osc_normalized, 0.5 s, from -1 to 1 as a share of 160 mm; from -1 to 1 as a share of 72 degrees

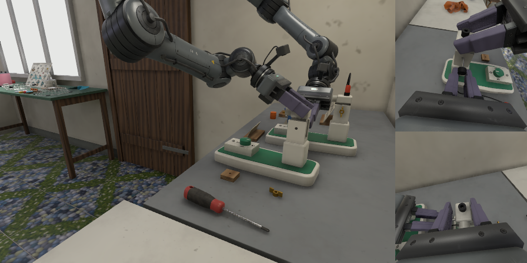R 476 6 988, 84 -8 -54, -7 -100 3, 44. L 474 71 937, -10 -81 -58, -99 12 1, 18. Base. Camera 530 -627 1127, -48 82 -32, 87 50 -2

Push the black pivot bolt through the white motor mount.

[0.000, 0.000, 0.000, 0.000, 0.000, 0.000, 0.08, 0.016, -0.006, -0.001, 0.003, -0.002, -0.001, 0.83, 0.000, 0.000, 0.000]
